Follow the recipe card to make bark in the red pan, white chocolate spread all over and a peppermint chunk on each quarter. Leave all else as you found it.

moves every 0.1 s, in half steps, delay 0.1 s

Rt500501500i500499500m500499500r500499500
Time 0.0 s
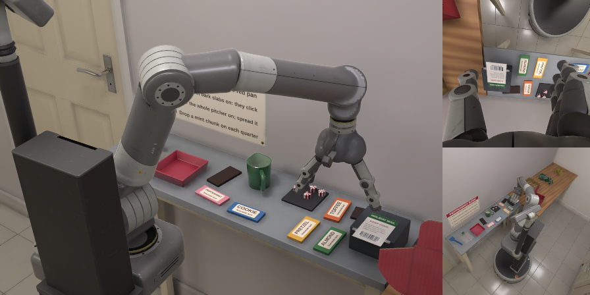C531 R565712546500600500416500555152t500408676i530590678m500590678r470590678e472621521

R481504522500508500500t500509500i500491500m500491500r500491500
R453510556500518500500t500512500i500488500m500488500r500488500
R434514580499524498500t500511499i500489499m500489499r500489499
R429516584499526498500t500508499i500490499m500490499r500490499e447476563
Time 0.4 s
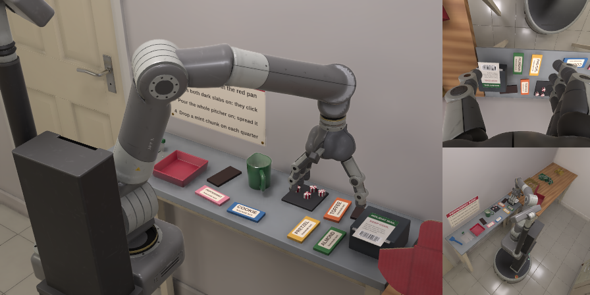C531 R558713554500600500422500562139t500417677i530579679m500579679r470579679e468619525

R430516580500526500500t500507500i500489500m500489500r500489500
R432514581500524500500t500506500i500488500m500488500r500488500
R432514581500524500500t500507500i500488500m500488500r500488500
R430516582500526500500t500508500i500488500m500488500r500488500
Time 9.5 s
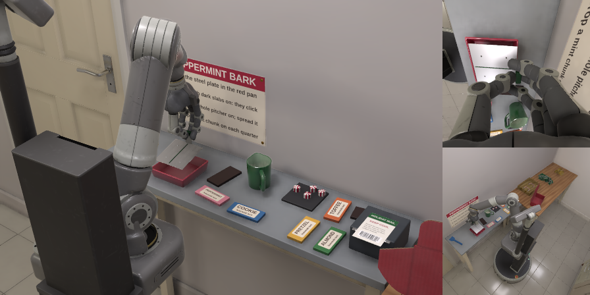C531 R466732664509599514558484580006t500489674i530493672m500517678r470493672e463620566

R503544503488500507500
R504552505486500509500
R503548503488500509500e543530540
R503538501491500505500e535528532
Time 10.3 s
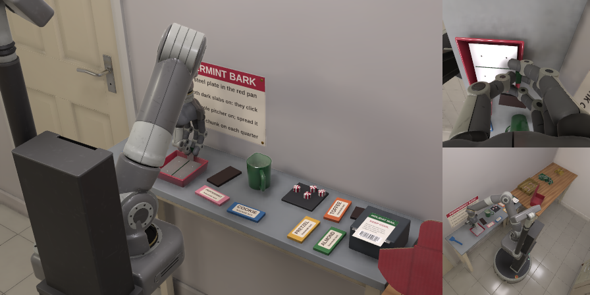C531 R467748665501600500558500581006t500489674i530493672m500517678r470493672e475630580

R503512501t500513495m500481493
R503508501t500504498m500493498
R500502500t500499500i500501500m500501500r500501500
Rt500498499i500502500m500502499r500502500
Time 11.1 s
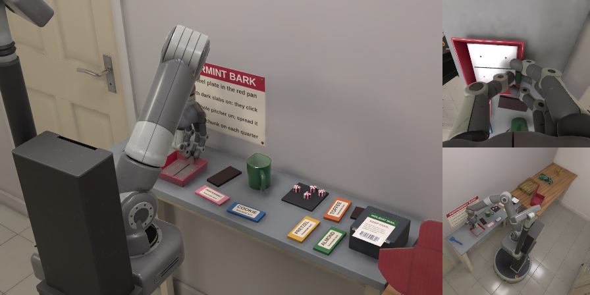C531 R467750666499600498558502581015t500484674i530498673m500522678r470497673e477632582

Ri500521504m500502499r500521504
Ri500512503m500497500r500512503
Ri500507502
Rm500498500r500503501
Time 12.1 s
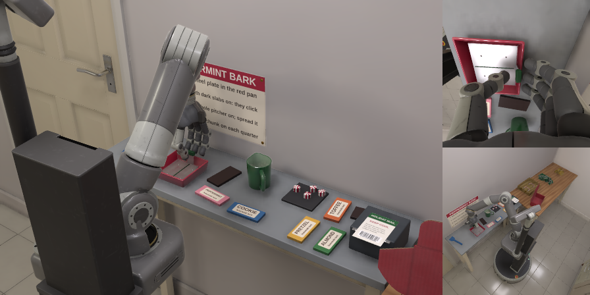C531 R467750666499600498558502581027t500474676i530524678m500525678r470524678e477631581

R512484491500528500500
R515498488500534500500
R516502485500536500500
R515502484500536500500
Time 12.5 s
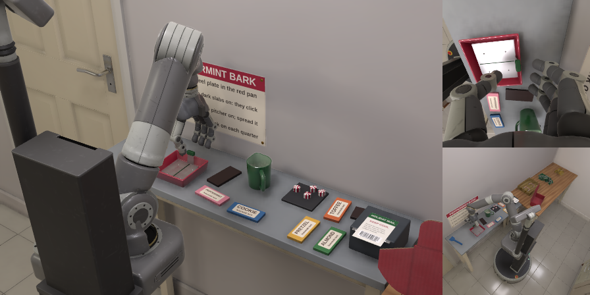C531 R470743663499600498572502569058t500458676i530540678m500540678r470540678e474628577

R518502485500536500500
R518504485500536500500
R517504483500534500500e500494487
R515502484500534500500
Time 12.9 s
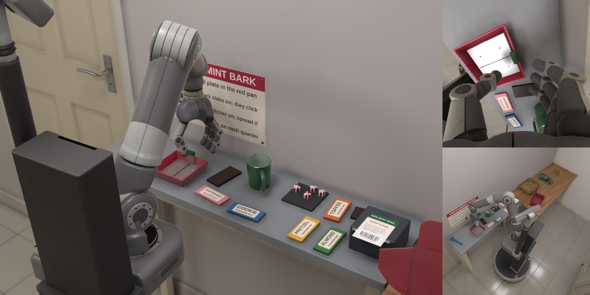C531 R474744660499600499589502546059t500458676i530540678m500540678r470541678e472626575

R518502485500534500500
R518504485500536500500
R518504485500536500500
R517502483501534497500
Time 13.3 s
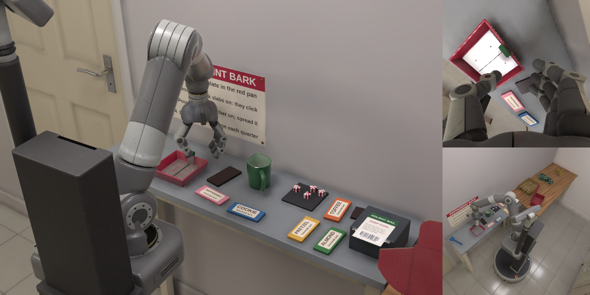C531 R478744656498600499598502520059t500458676i530540678m500540678r470541678e471625572

R517502483499534498500
R516502485500536500500
R518504485500536500500
R515504484500534500500
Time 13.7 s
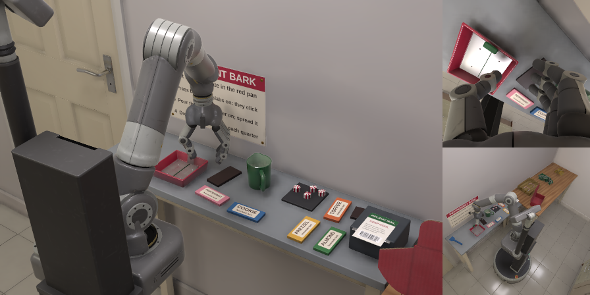C531 R482745653499600500600501492059t500458676i530540678m500540678r470541678e469623570

R517502483499534498500
R518502485499534498500
R516504485500534500500
R516504485500536500500
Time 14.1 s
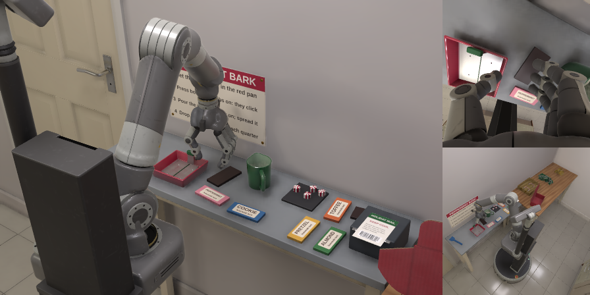C531 R485746649499600500594501466059t500458676i530540678m500540678r470541678e467622569

R517502483499536498500
R517502483499534498500e501498491
R518504485500534500500
R515504488500530500500
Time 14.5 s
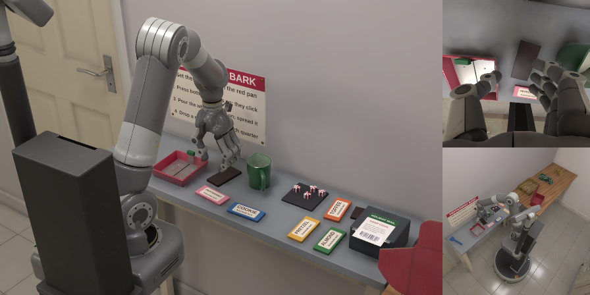C531 R489746646500600500581500441059t500458676i530540678m500540678r470541678e466621567

R509502490500522500500
R504500494500512500500
R503500497
hold
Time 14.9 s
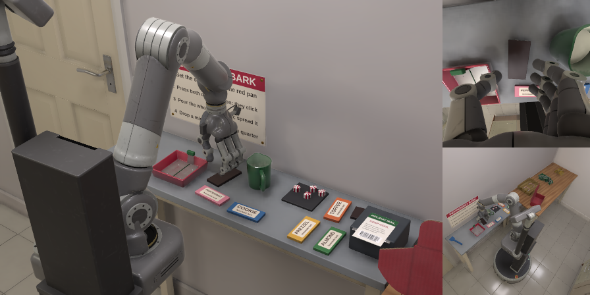C531 R491747644500600500570500428059t500458676i530540678m500540678r470541678e466621567

hold
R500524500
R500548500
R501546502
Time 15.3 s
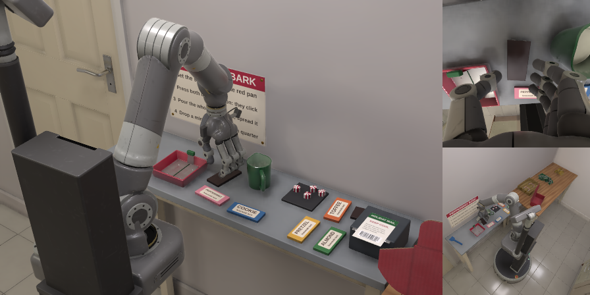C531 R491751643500600500569500428059t500458676i530540678m500540678r470541678e467622568

R500528500
R499522498499500496500
R500522500
R500514500497500499500
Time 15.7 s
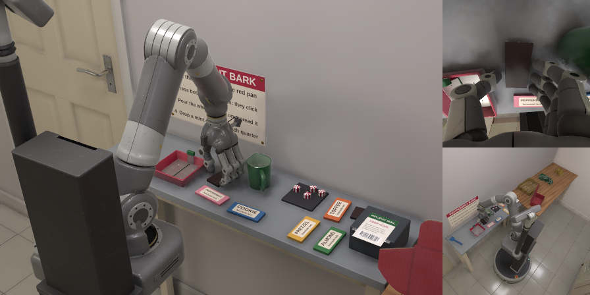C531 R492758643501600499569499428059t500458676i530540678m500540678r470541678e470624572

R500504500
R500504500499500498500t500505500i500495500m500495500r500492500
Rt500506500r500490500
Rt500505500i500495500m500495500r500495500
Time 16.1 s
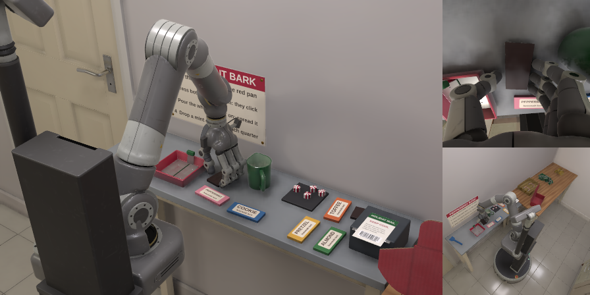C531 R491758644501600499570499428056t500458676i530538678m500538678r470537678e470624572

Rt500505500i500495500m500495500r500495500
Ri500495500m500495500
Rt500505500i500495500
Rt500501500i500499500m500499500r500499500
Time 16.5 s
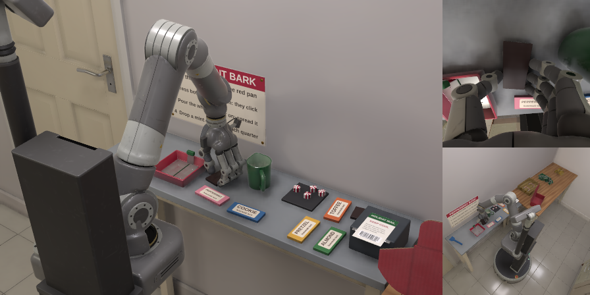C531 R491758644501600499570499428049t500460676i530533678m500533678r470532678e470624572

Rt500505499i500498499m500498499r500498499
hold
Rt500506499r500497499
Rr500498500
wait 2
R501486497
R499466498
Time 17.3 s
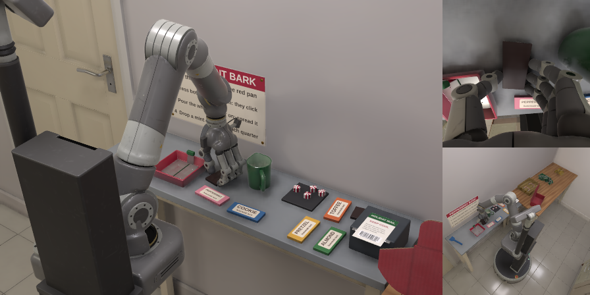C531 R491758644501600499570499428048t500461676i530533678m500532678r470531678e470624572

R488442502499498498500i500498500m500498500
R478428504500494500500t500504500i500497500m500497500r500498500
R469426507498492501500t500501501i500499501m500500501r500501500
R477454507t500502500i500499500m500499500r500499500
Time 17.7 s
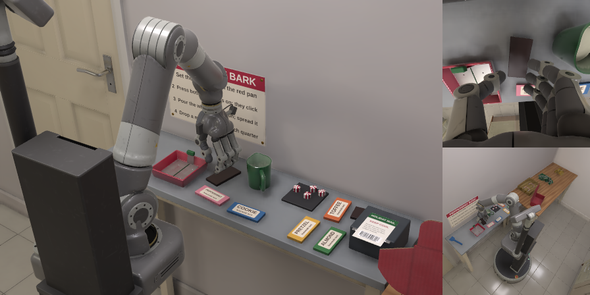C531 R488745644502600499571498430039t500467675i530530678m500529678r470529678e464621567

R491486504t500500501i500501500m500501500r500502500
hold
R502500499t500498500i500503500m500503500r500504500
R509506501500504500500t500491500i500510500m500510500r500510500
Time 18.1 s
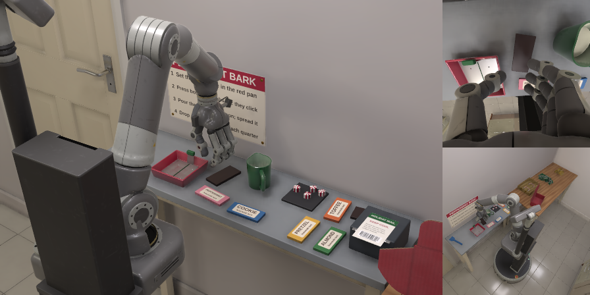C531 R486741645502600498572498431040t500467676i530531678m500530678r470530678e461619566

R523518500503508501500i500509500
R530528500503510503500
R528530500503510503500
R518536502
